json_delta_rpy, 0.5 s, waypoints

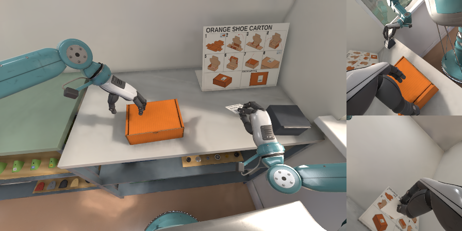R 421 -300 954, 90 -6 -44, 44 -3 90, 0, tips 15 38 124, 21 48 125, 4 51 125. L 499 91 941, 1 14 -99, 8 99 14, 75, tips 15 -2 125, 21 -92 125, 4 -91 126. Base. Head -10 52. Camera 151 -13 1331, 61 -11 -79, -17 -99 0

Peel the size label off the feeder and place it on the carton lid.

{"right": {"position": {"x": 53.9, "y": 111.5, "z": 3.4}, "rotation": {"roll": 0.3, "pitch": 4.2, "yaw": 2.2}, "thumb": {"thumb_x": 1.3, "thumb_y": 10.2, "thumb_z": -3.1}, "index": {"index_x": -1.0, "index_y": -6.0, "index_z": -2.0}, "middle": {"middle_x": 0.3, "middle_y": -2.5, "middle_z": -1.7}}, "left": {"position": {"x": 47.2, "y": 0.4, "z": -3.0}, "rotation": {"roll": 0.0, "pitch": 0.0, "yaw": 3.2}, "thumb": {"thumb_x": 0.5, "thumb_y": -0.2, "thumb_z": -0.8}, "index": {"index_x": 0.0, "index_y": -0.1, "index_z": 0.0}, "middle": {"middle_x": 0.0, "middle_y": -0.2, "middle_z": 0.0}}, "base": {"forward": 0.0, "left": 0.1, "turn_left": 0.0}, "head": {"pan": 0.1, "tilt": 0.0}}
